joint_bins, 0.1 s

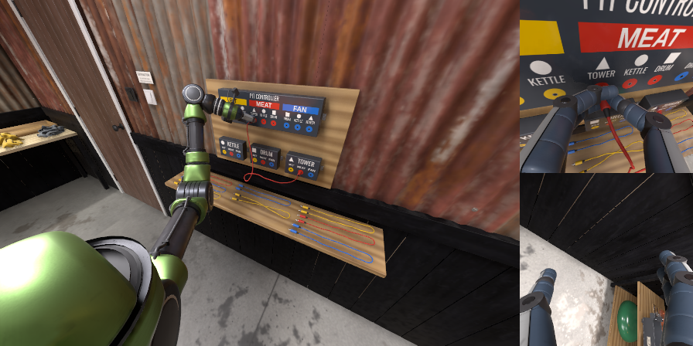R joints 6 -40 132 18 -63 27, 382 -244 738, 85 -24 -47, 23 -63 74, 126, tips 0 -75 146, 12 74 147, -12 74 147. L joints 33 69 75 82 -108 73, 745 412 1285, 83 -29 -47, -31 -95 4, 0, tips 0 8 144, 12 5 141, -12 -11 146. Torso joints 491. Base. Head 27 34. Camera 108 43 1515, 73 38 -56, 46 -89 0

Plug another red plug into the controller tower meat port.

128 128 128 128 128 128 255 128 128 128 128 128 128 128 128 128 128 128 127 128 128 127 0 128 128 128 128 128 128 128 128 128 128 128 128 128 128 128
